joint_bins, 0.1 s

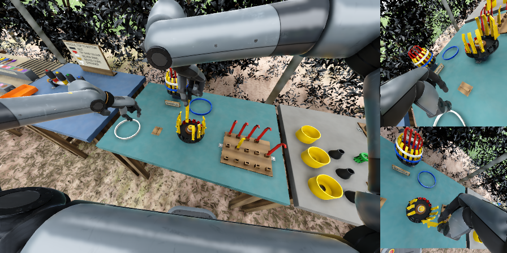R joints 111 38 -81 108 102 -99 121, 460 54 323, -33 4 -94, 78 -55 -29, 0, tips 16 37 123, 24 52 125, 6 44 64, -14 43 57. L joints 36 103 -54 124 91 -30 1, 512 333 153, -1 0 -100, -84 55 0, 10, tips 17 -27 124, 25 -65 125, 6 -44 75, -13 -40 66. Torso joints 681. Base. Camera 124 10 620, 61 7 -79, 11 -99 0

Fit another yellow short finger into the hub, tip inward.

123 125 124 129 122 132 133 0 128 128 128 128 128 128 128 128 128 128 128 128 128 128 128 128 129 128 127 27 128 128 128 128 128 128 128 128 128 128 128 128 128 128 128 128
